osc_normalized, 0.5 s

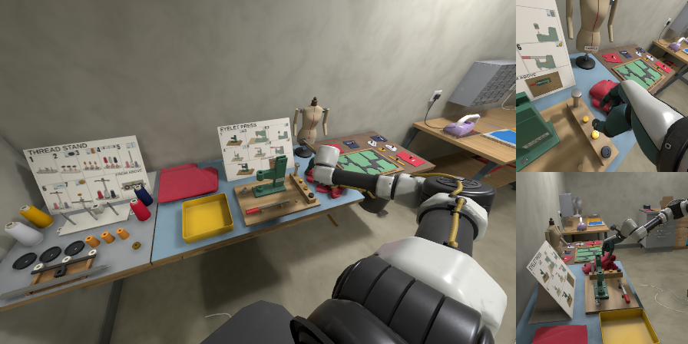R 446 -618 159, 35 6 -93, 29 -95 5, 16, tips 15 25 124, 15 69 125, 6 44 74, -10 40 66, -21 39 59. Base. Head -35 39. Camera 73 -56 676, 62 -44 -65, -57 -82 1

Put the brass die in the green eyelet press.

[-0.125, 0.086, -0.300, 0.119, -0.257, -0.233, 0.65, 0.000, 0.000, 0.000, 0.000, 0.000, 0.000, 0.000, 0.000, 0.000, 0.000, 0.000, 0.000, 0.000, 0.000, 0.000, 0.000, 0.000, 0.000, 0.000, 0.000]
